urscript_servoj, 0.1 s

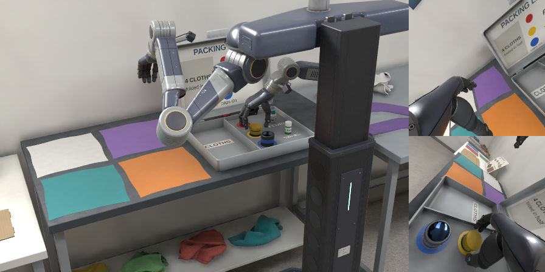R joints 39 45 -100 118 41 -65 7, 310 42 70, 1 2 -100, 34 94 2, 58, tips 15 10 124, 24 83 125, 7 83 125, -10 40 66, -21 39 59. L joints 103 71 -50 121 85 -97 9, 329 401 293, 0 0 -100, -100 0 0, 96, tips 15 12 123, 21 -106 124, 4 -106 125, -13 -107 122, -28 -104 102. Torso joints 635. Base. Camera -1224 949 924, 81 -37 -45, -43 -90 -3
servoj([0.6887, 0.7798, -1.7452, 2.0533, 0.7085, -1.1302, 0.1293]) # right
rq_move(100) # right
set_thumb([0.015, 0.010, 0.124]) # right
set_index([0.024, 0.083, 0.125]) # right
set_middle([0.007, 0.083, 0.125]) # right
set_ring([-0.010, 0.040, 0.066]) # right
set_little([-0.021, 0.039, 0.059]) # right
servoj([1.7930, 1.2341, -0.8761, 2.1076, 1.4808, -1.6904, 0.1497]) # left
rq_move(0) # left
set_thumb([0.015, 0.012, 0.123]) # left
set_index([0.021, -0.106, 0.124]) # left
set_middle([0.004, -0.106, 0.125]) # left
set_ring([-0.013, -0.107, 0.122]) # left
set_little([-0.028, -0.104, 0.102]) # left
set_torso([0.635])
set_base([0.000, 0.000, 0.0000])

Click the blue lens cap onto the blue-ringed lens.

servoj([0.6544, 0.8033, -1.6844, 2.0827, 0.7413, -1.1807, 0.1496]) # right
rq_move(98) # right
set_ring([-0.010, 0.040, 0.065]) # right
set_little([-0.021, 0.040, 0.059]) # right
